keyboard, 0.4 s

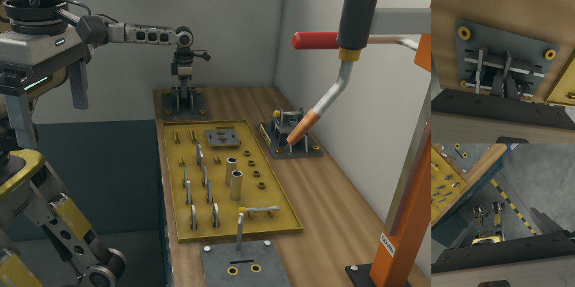R -204 258 499, 0 100 0, -27 0 -96, 110. L -90 603 1398, 1 100 0, 14 0 -99, 6. Base. Camera 653, 2 50 87, 100 -4 0

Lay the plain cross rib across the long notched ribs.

L> f6 x6
